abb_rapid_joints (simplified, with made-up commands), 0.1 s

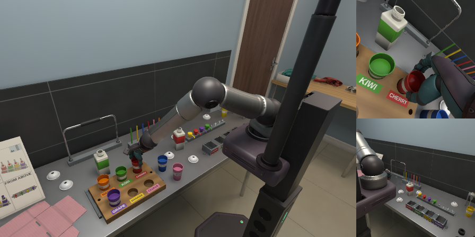R joints -77 67 -31 88 -20 14 86, 452 416 90, -1 -1 -100, 100 0 -1, 45, tips 15 15 124, 24 76 125, 6 76 125, -10 42 57, -22 41 52. Torso joints 816. Base. Camera -256 783 828, 64 -57 -52, -64 -77 5
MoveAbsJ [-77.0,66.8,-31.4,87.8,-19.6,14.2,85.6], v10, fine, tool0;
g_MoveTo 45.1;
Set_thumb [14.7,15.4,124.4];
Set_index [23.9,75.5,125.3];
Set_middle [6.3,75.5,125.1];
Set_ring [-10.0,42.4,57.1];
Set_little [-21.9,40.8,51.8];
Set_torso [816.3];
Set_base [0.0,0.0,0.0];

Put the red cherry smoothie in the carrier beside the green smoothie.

MoveAbsJ [-77.2,69.0,-31.7,87.0,-19.1,13.3,86.4], v100, fine, tool0;
g_MoveTo 30.4;
Set_thumb [15.8,22.0,123.6];
Set_index [23.0,72.3,124.5];
Set_middle [6.3,72.0,124.2];
Set_ring [-10.1,42.6,57.1];
Set_little [-21.5,40.8,51.7];
Set_base [-0.1,0.1,0.0];
